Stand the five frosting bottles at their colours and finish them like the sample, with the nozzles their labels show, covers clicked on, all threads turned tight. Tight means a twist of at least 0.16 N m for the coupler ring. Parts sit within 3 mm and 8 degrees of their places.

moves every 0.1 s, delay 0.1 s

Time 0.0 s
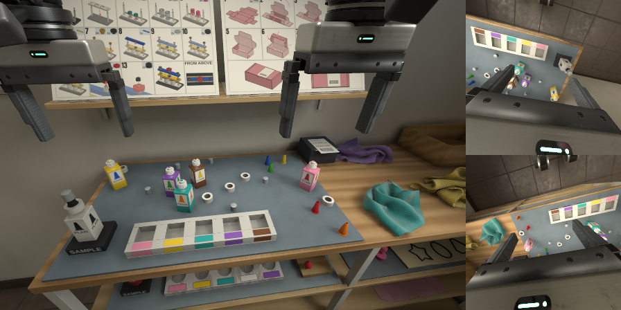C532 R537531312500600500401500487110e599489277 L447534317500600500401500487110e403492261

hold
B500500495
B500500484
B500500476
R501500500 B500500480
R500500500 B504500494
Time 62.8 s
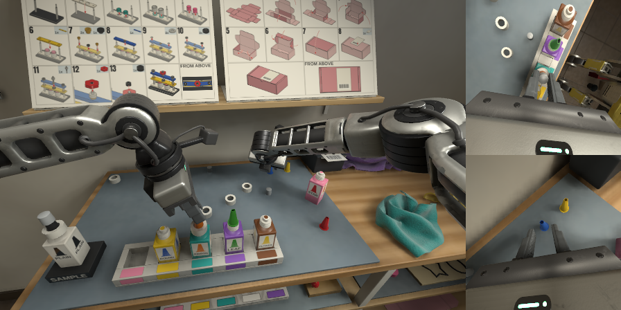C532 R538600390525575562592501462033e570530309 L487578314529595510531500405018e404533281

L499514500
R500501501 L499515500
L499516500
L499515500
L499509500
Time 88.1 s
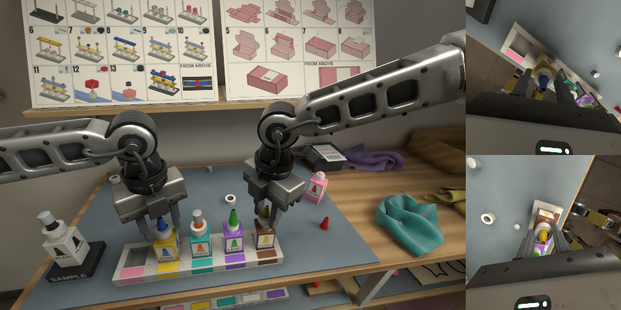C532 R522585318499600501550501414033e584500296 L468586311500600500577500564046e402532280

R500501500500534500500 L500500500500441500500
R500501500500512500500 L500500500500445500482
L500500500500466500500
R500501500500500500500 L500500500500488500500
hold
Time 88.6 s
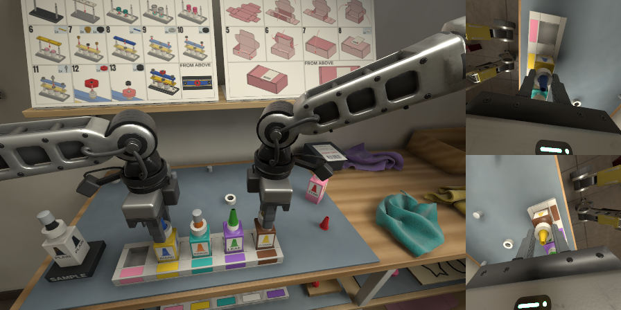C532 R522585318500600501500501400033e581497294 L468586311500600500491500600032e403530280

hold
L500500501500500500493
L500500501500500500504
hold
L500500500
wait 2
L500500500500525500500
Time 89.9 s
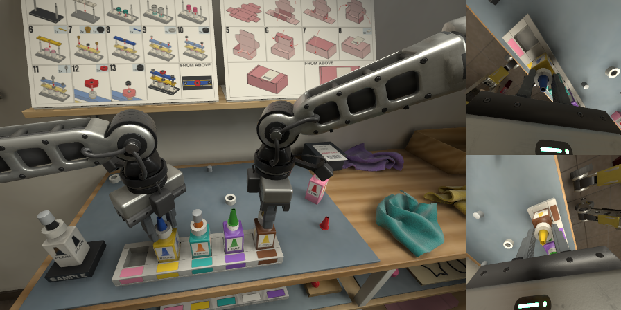C532 R522585318500600501500501400033e581497294 L468586311500600501579500561033e402532280

L500500500500559500500
L500500500500559500500
L500500500500560501500
R500501500500496500513 L500500500500560501500
R500501500500475500500 L500500500500559500500
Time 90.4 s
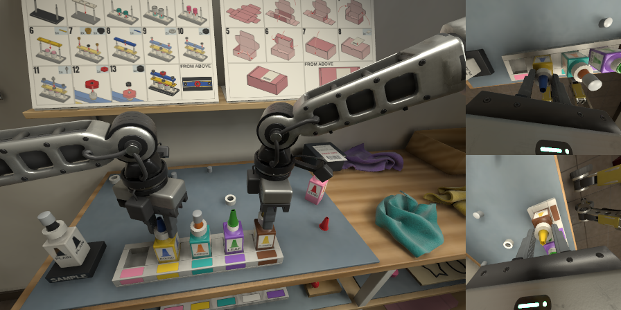C532 R522585318500600501500501400033e581497295 L468586311500600501594500466033e402533280

R500501500500453500500 L499500500499559500500
R500500500500443500500 L499500500500559501500
R500499500500441500500 L500500500500559501500e500498500
R499499500500441500500 L500500500500559501500
R499500500500441500500e504510504 L499500500500559500500
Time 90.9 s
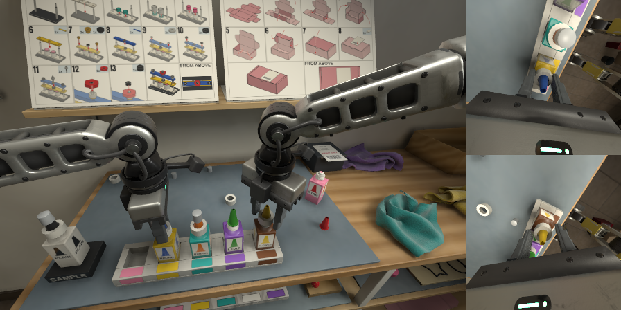C532 R521585318499600500585501448046e586504297 L468586311500600500501500400033e403533280

R500500500500441500500 L499500500500560500500
R500500500500441500500 L499500500500560500500
R500500500500441500500 L500500500500559501500
R500500500500441500500e503508502 L500500500500559501500
R500500500500441500500 L499500500500559500500
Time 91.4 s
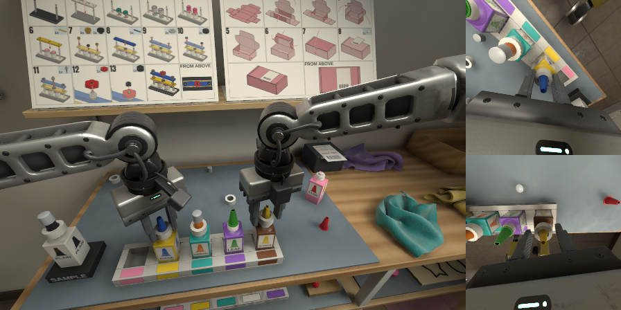C532 R521585318500600500590501543046e588509298 L468587311500600500417500445033e402534280

R500500500500441500500 L499500500500559500500
R500500500500441500500e502507502 L500500500501559500500
R500500500500441500500 L500500500501559501500
R500500500500441500500 L500500500500559501500
R500501500500441500500e502507501 L500500500500556500500e500498501
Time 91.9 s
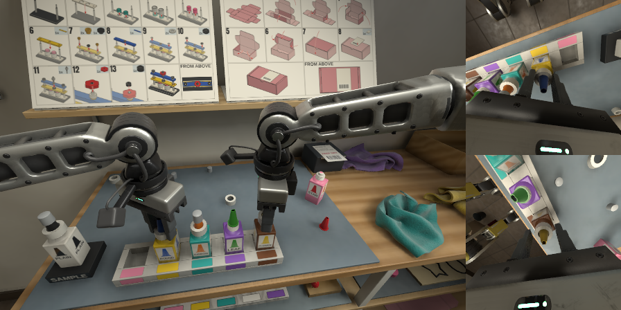C532 R522585318500600500491500600046e589514300 L468587311500600500419500559033e403536280

R500500500500441500500 L500500500500535500500
R500500500500441500500 L500500500500509500514
R500500500500441500500e502505501 L500500500500480500500
R500500500500440500500 L500500500500457500500
R500500500500440500500 L500500500500447500500
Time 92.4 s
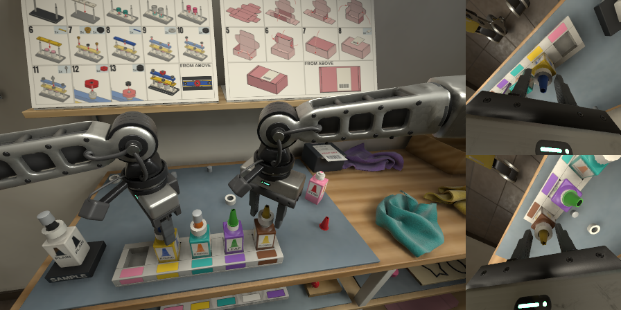C532 R522585318500600500407500536046e590517300 L468587311500600500418500558047e403535280

R500500500500441500500e500505501 L500500500500446500500
R500500500500441500500 L500500500500446500500
R500500500500441500500 L500500500500446500500
R500500500500441499500e500504501 L500500500500445500500
R500501500500445499482 L500500500500445500500
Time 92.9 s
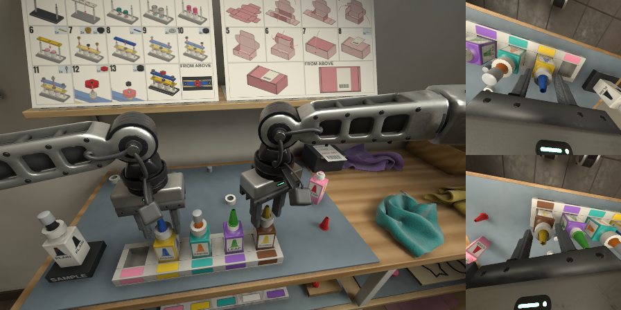C532 R522585318500600500419500441046e591520301 L468587311500600500404500471047e403535280

R499500500500466500500 L500500500500446500500e500497500
R500500500500492500500 L500500500500446500500
R500500501500522500500 L500500500500446500500
R500500500500546500492 L500501500500446500500
R500500500500558500500e499494499 L500500500500446500500e500497499
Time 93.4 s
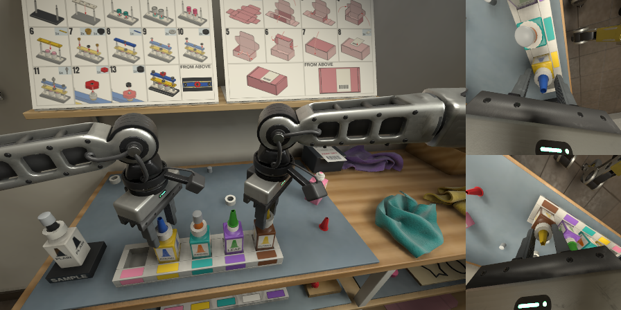C532 R522586318501600500423501436033e591521301 L468587311500600500485500401047e403535280

R500500500500559500500 L500500500500445500500
R500500500500559500500 L500499500500445500500
R500500500500559500500e499494499 L500500500500446500500
R500500500500559500500 L500500500500446500500
R500500500500560500500 L500500500500449500481
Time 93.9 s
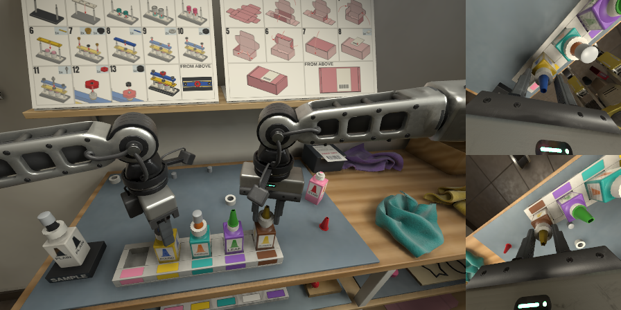C532 R521586318500600500408501540033e590518301 L468587311500600500576500435047e403534280

R500500500500560500500e498492498 L500500500500468500500
R500500500500559500500 L500500500500493500500
R500500500500559500500 L500500500500521500500e500498500
R500500500500559500500 L500500500500542500500
R500500500500559500500 L500500500500551500493
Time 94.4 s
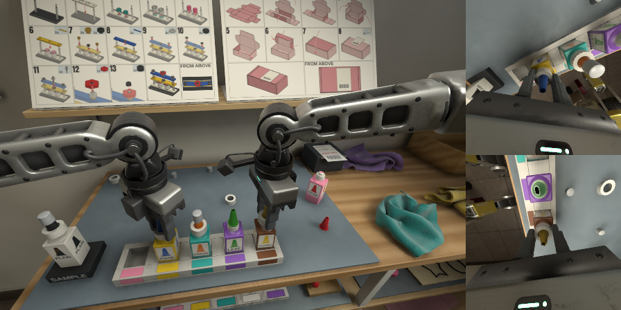C532 R521586318500600499484501599033e589515300 L468587311500600500580500440033e403534280

R500500500500559500500e498492498 L500500500500553500504
R500500500500559500500 L500500500500554500500
R500500500500559500500 L500500500500554500500
R500500500500559500500e496490497 L500500500500553500500
R500500500500560500500 L500500499500553500500e500499500
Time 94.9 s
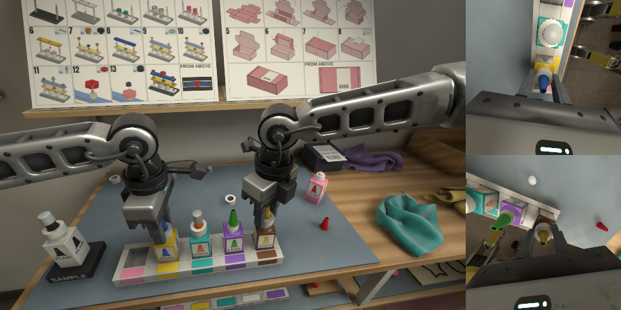C532 R521586318499600500587501549033e588510299 L468587311500600500483500401033e403535280

R500500500500560500500 L500500499500553500500
R500500500500559500500 L500500500500553500500
R500500500500559500500 L500500500499554500500
R500500500500559500500 L500500500499554500500
R500500500500559500500e493488496 L500500499500555500500
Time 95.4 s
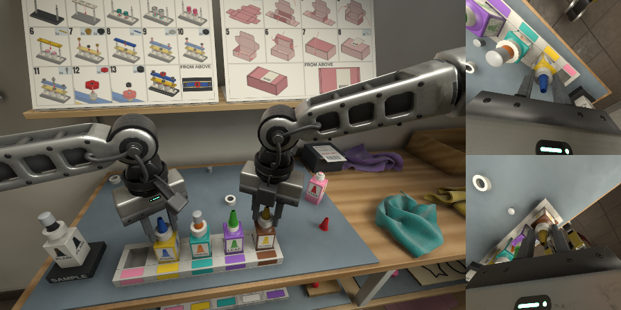C532 R521586318499600500588501453033e586506298 L468587311500600500413500451034e402535280

R500500500500559500500 L500500499500552500500
R500500500500559500500 L500500499500541500500e500497500
R500500500500555500500 L500500500500528500500
R500500500500535500500 L499500500500517500500
R500500500500513500500 L499500501500510500500
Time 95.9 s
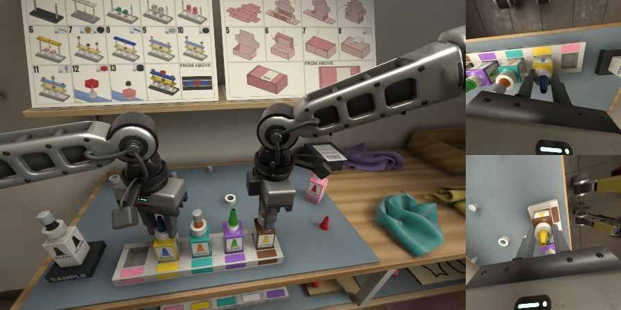C532 R522586318500600501505501400033e583499296 L468587311500600500402500521033e403534280

hold
L500500500
hold
L500500500500502500500
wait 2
R500500500500475500513e502503502 L499500500500501500513
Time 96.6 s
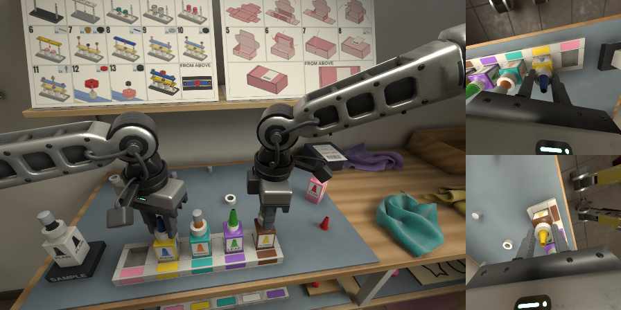C532 R522586318500600501500501400033e582499295 L468587311500600500404500527033e403534280

R500500500500451500500 L499499500
R500500500500442500500 L500498500
R500500500500441500500 L501496500
R500500500500440500500 L500486500
R500500500500441500500e504510503 L499474503502500500500
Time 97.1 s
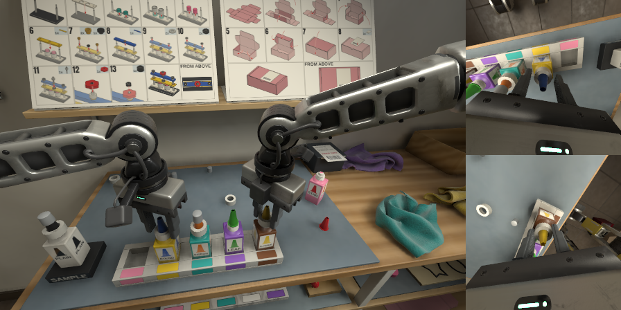C532 R522586318499600500585501448046e586505297 L468584311500600500404500528046e403533280

R500500500500441500500 L494466517507497501500
R500500500500441500500 L488464533512493502496
R500501500500441500500 L484471546516490501500
R500500500500441500500e502507502 L482482552519489500497
R500500500500441500500 L482493553520489500500
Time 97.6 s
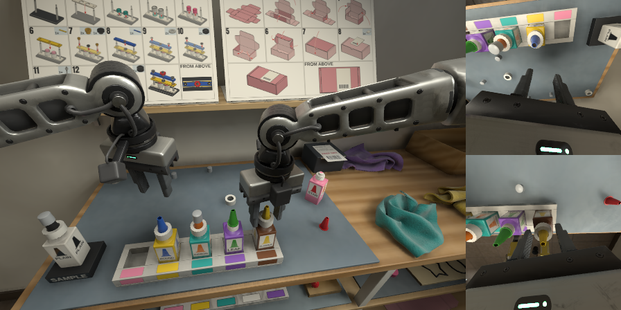C532 R522586318500600500585501553046e588510299 L461569329497597523401494514039e402526279

R500500500500441500500 L483499552520490500497
R500500500500441500500 L486508551520490499500
R500500500500441500500e501505501 L488517550521490498500
R500500500500441500500 L490528548521490497500
R500500500500441500500 L492536547519492496497
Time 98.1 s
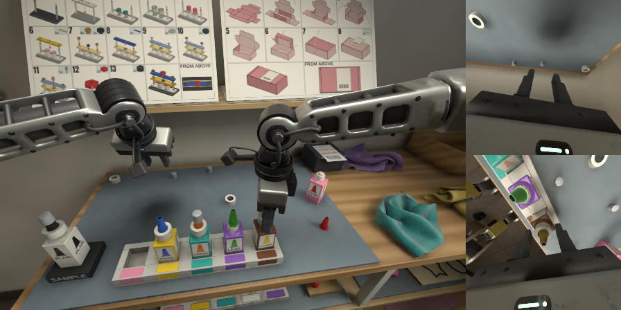C532 R522586318500600500491500600046e589514300 L454574357492583556400496492036e403532280

R500500500500441500500 L494542544514495497500
R500500500500441500500e501505501 L495545541508497498500
R500500500499441500500 L496544538504499499500
R500500500500440500500 L496541535
R500501500500441500500e501505501 L497533527
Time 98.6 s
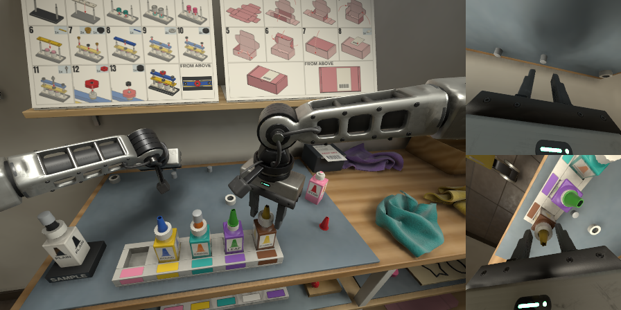C532 R522586318500600500407500536046e590518300 L450596379491574566401500486033e412545286

R500500500500445500500 L499524518
R500500500500465500500 L500513509
R500500500
hold
R500500500500500500500
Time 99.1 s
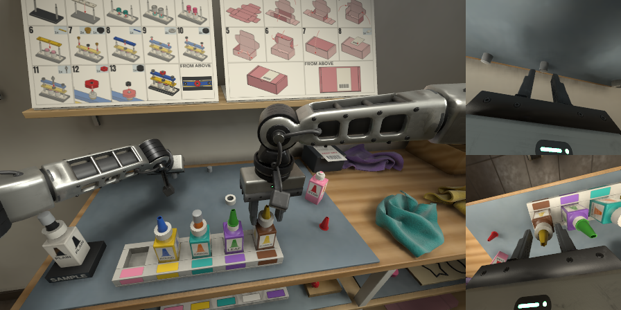C532 R522586318500600500401500484046e591519301 L450602384491574566401500486033e417549288

R500500500
R500500500500496500500 L500502501
R500500500500476500500 L499509506
R500500500500454500500e501502500 L499516511
R500500500500443500500 L499516511
R500500500500445500482 L499510507
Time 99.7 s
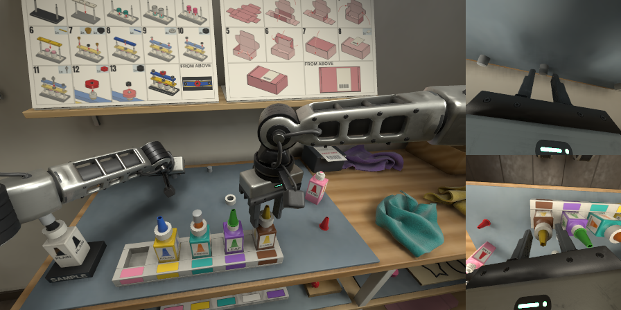C532 R522586318500600500413500451046e591520301 L450606386491574566401500486033e420550289

R500500500500465500500 L499505504
R500500500500492500500 L500503502500500500478
R500500500500523500500 L500501500
R500500500500547500500e499493499
R500501500500557499493
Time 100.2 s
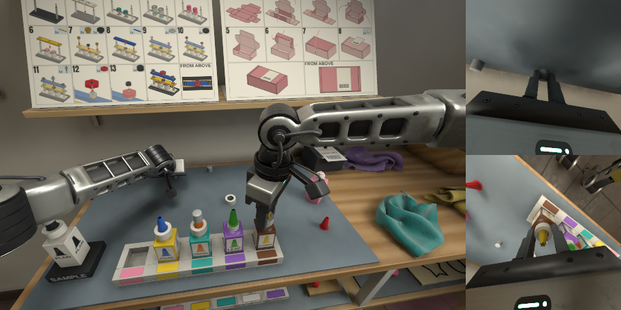C532 R522586318500600500430500428033e591521301 L449609388491574566401500486018e422552289

R500501500500559499500
R500501500500559500500e499494499 L500498501
R501501500500559500500 L500496499
R500501500500559500500 L502489491500501500500
R500501500500559500500 L503482481500502500500
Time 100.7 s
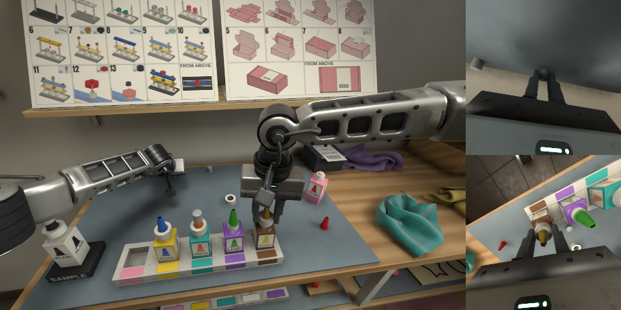C532 R521586318500600500402500519033e590518301 L449608388491574566401500487018e422552289

R500501500500559500500e498493499 L506475468500507500500
R500501500500560500500 L510472457499512500500
R500501500500560500500 L513472449499516500500
R500501500500559500500e497493499 L515474446499519500500
R500501500500559500500 L515475446500521500500
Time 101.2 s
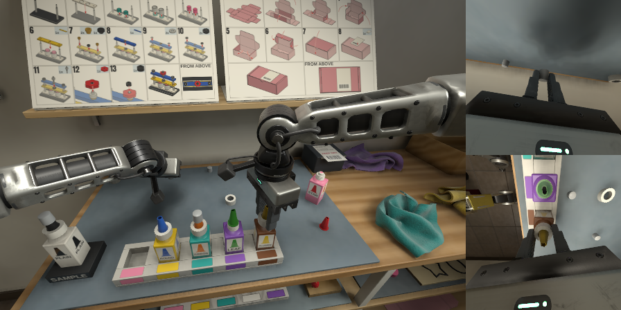C532 R521586318500600500484500599033e589514300 L454594367504574567400500506018e400543277

R500501500500559500500 L514475445500522500500
R500501500500559500500e498492498 L515474445499522500500
R500501500500559500500 L516474445499522500500
R500501500500559500500 L515474445500521500500
R500501500500559500500e497489497 L514474445500520500500
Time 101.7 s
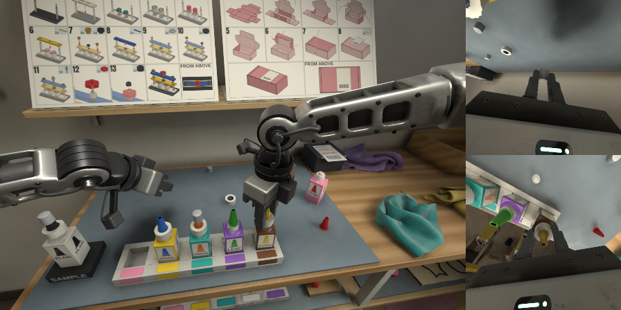C532 R521586318500600500581500558033e588511299 L462580337530574560410500545018e385536261

R500501500500559500500 L514476448499518500500
R500501500500560500500 L512479453499515500500e490489479
R500501500500560500500 L509490465500510500500e494493485
R500500500500555500500 L506500478500506500500
R500500500500534500500 L503503490
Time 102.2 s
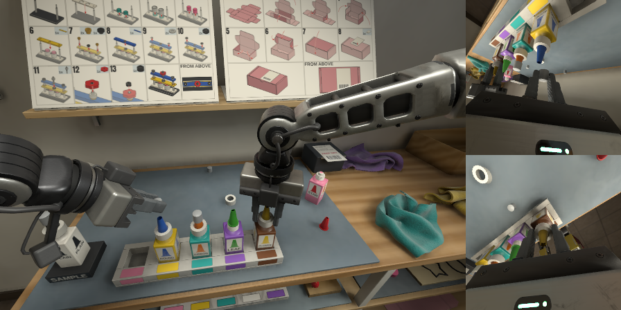C532 R521587318500600500589500454033e586505298 L468571313544574551425499566018e380533251

R500500500500512500500
R500500500500502500500
hold
R500500500500504500500 L500501500
R500500500500524500500 L500505500
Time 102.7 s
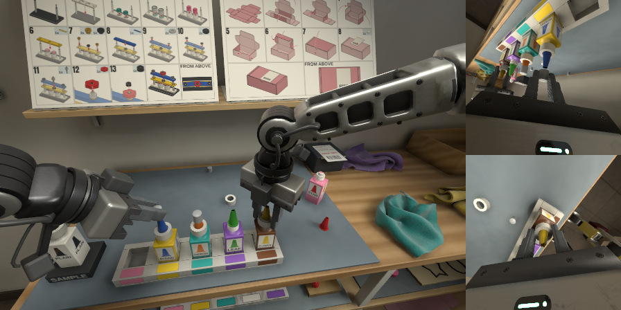C532 R521587318500600500577500437033e585505297 L468571311544575550426500567018e380533251

R500500500500547500500 L500509500500500499500
R500501500500557500500e492487496 L500511501
R500500500500555500500 L500512500
R500500500500535500500 L500513500
R500500500500509500513 L500514500
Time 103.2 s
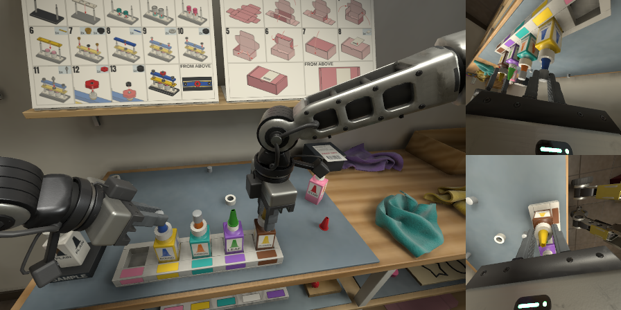C532 R522587318500600500504500400033e582499296 L468577311545574550426500567018e380535251

R500500500500479500500 L500514500
R500501501500457500500 L499517500
R500501502500447500500 L500517500
R500501502500446500500 L500515500
R500500501500446500500 L500506499
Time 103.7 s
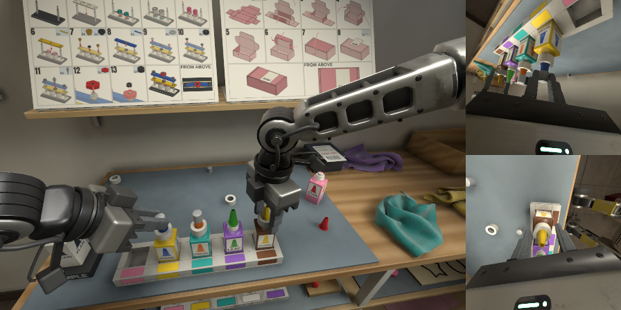C532 R521587318499600500559501419046e585505298 L468579312546572552426499567019e379537250

R500500501500446500500e504508502 L500498500
R500500500500446500500 L500491500
R499499500500449500500 L500487500
R500500499500468500500 L500490499
R500500500500489500500
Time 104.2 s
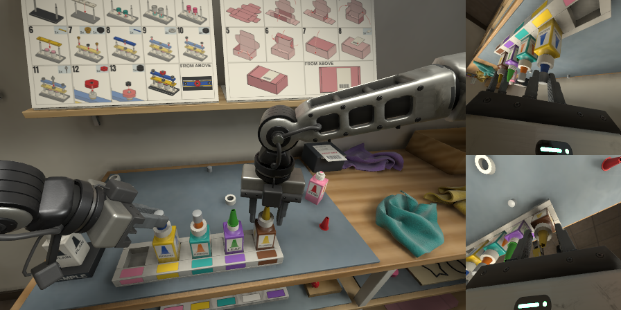C532 R521586318499600500600501502046e587509299 L468575312545574550426500567018e380535251

hold
R500500500500500500500
hold
R500500500500496500500 L500501500
R500500500500478500500 L500506500
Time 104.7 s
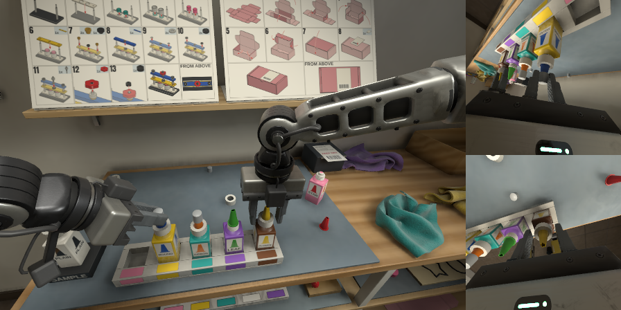C532 R521587318499600500600501508046e587509299 L468575311545574550426500567018e380535251

R500500500500458500500e502505501 L500511500
R500501500500448500500 L500509500
R500500500500446500500 L500505500500500500512
R500500500500445500500e502507502
R500500500500445500500 L500500500
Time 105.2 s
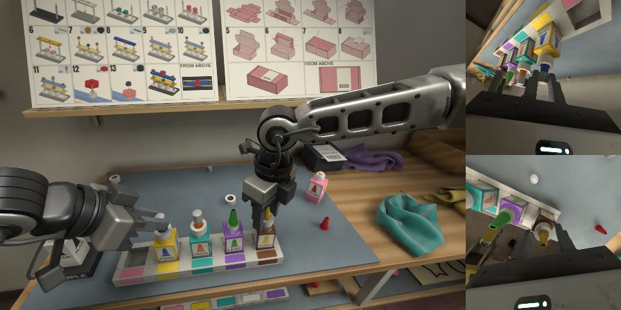C532 R521586318500600499554501584046e588513300 L468579312545574550426500567030e380536251

R500500500500446500500 L500499500
R500500500500446500500e502505501 L500496500
R500500500500446500500 L500485500
R500500500500449500482 L497476502498498499500
R500500500500468500500 L486477515493487493500
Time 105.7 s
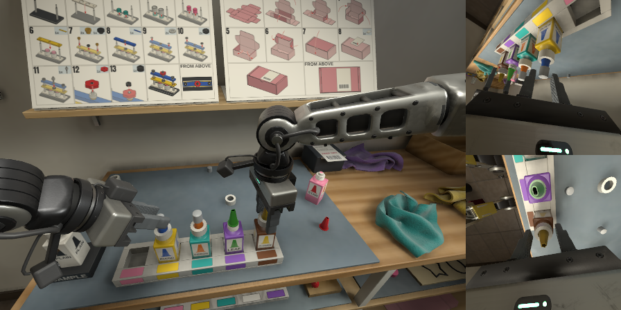C532 R521587318501600500459500591041e589516300 L468573312545574550425501566030e380534251

R500501500500493500500 L475484529487475487503e499494497
R500501500500521500500e499496499 L470499534484468483500e499498498
R500501500500543500500 L471512534484465481504
R500501500500553500492 L472518531484463481500
R500501500500555501500e499493498 L473517529485463480500
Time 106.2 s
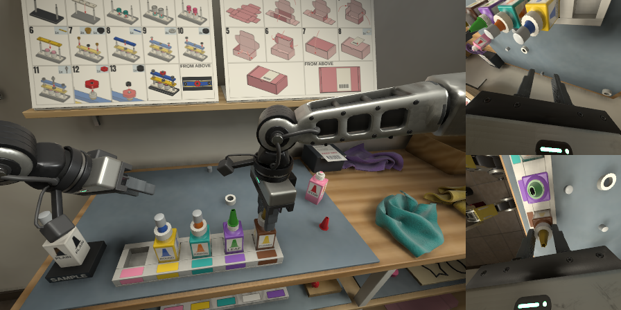C532 R522586318501600500501500600033e589515300 L453573329538576553409539509035e380534250

R500501500500555501500 L474516528486463480500
R500501500500555500500 L474516526487463480504
R500501500500555500500e497491498 L474515525488463479500
R500501500500555500500 L474514523488463478500
R499501500500554500500 L473513522489463478500
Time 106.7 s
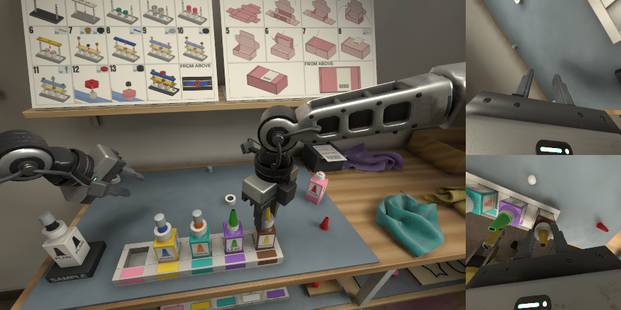C532 R522587318500600500586500551033e588510299 L439582343530576558448563443039e381539253

R500501500500554500500 L473513521490463478504e502503504
R500501500500555500500 L472513521491463477500
R500501500500555500500e497489497 L470513520491463477500
R500501500500555500500 L469513519492463477500
R500501500500552500500 L469512519493463477503
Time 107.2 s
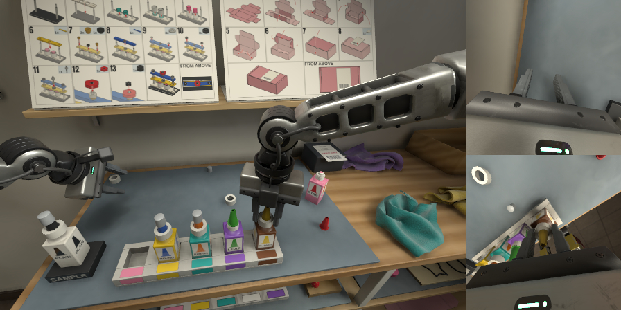C532 R522587318500600500589500454033e586506298 L423589354521576562526556422043e382542255

R500500500500541500500 L468513520494463476500
R500500500500529500500 L466513521495463475500
R500500500500518500500 L464515522495464475500
R500500500500510500500 L464515524496464475504
R500500501500504500504 L466517528497466477500
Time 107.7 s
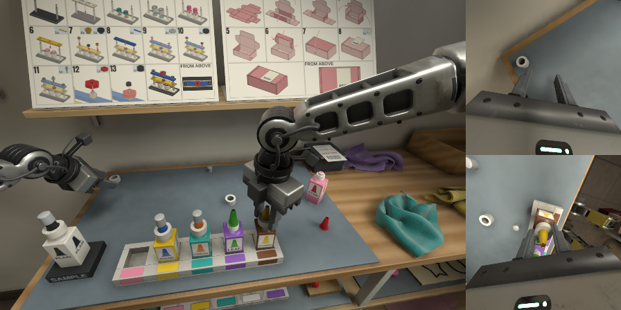C532 R521587318500600500557500418033e585504297 L405597366512575565589521459050e385547259

L470517531498470480500
L483515529499481487500
L495510524500492494500
L501505514500498499500
L501501505
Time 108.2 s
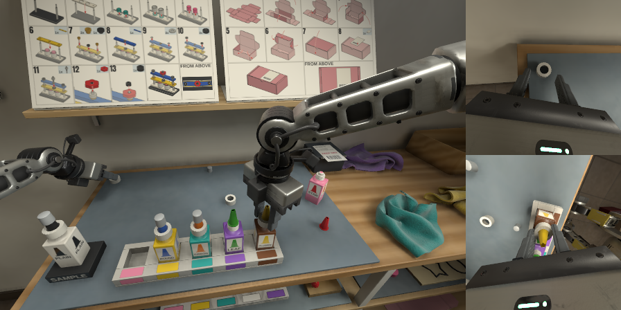C532 R521587318500600500557500418033e585504297 L397603379508574566599499488050e395552271

hold
hold
R500500500500502500513
R500499500
R500498500
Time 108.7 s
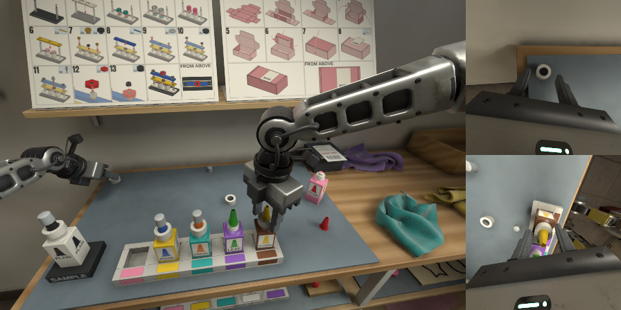C532 R521587318500600500556500417046e585504297 L397603379508574566599500488050e395552271

R500496500501500500500
R502487501
R506479505502499499504
R521484518506497494500
R537495531510495490503
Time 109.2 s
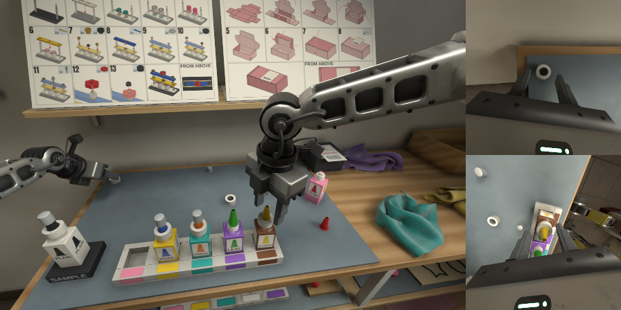C532 R526580322504600505557502418050e587501295 L397603379508574566599500488050e395552271

R543506537512493487500e511505497
R542511536513493485504e511514502
R540514534513493484500e511521505
R540513534513493485503e512523505
R540513535512493485500e513525504
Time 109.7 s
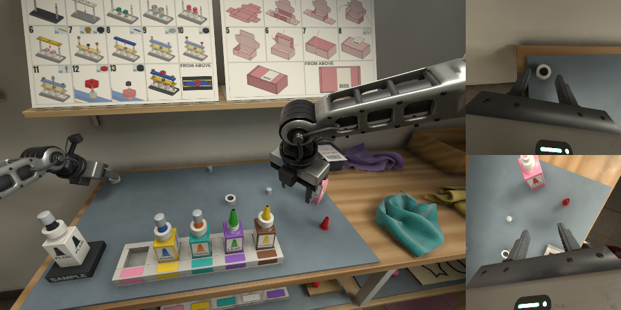C532 R548585341527592529568503427060e594508295 L397603379508574566599500488050e395552271

R538513533510494487500e511524503 L500500500
R530512526507496491500e509518501
R520509518504498494500e506514501
R510505509e503509501
R503502503
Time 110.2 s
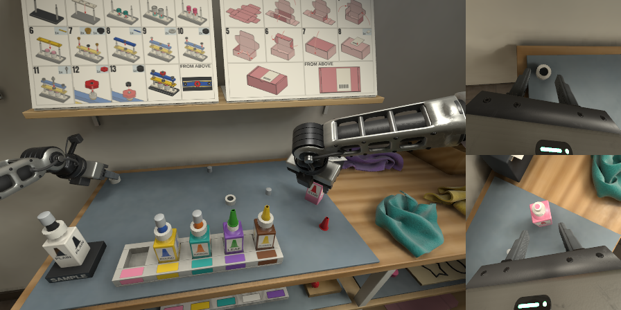C532 R562590353538583541573500432060e598517296 L396603379508574566599500488050e395552271

hold
hold
hold
R507510508
R514520515
R517523518500499500500e504519502
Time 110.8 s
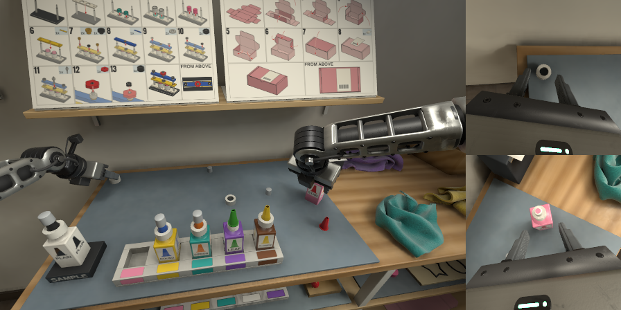C532 R565595356538583541573500432060e599520296 L397603379508574566599500488050e395552271

R515520516e505520501
R510513511e502512501
R505506506e500505501
R502503502
R501501501500500500480
